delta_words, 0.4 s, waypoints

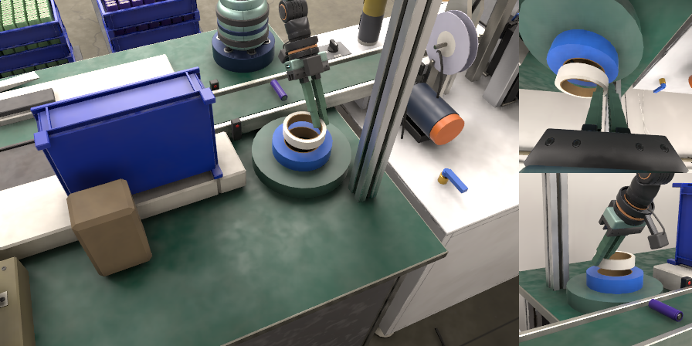R 130 653 690, 27 77 -58, 91 0 41, 8. Camera 753, 0 77 64, 100 0 0

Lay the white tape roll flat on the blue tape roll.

R down 15 near 1 tipaway 0 close 8
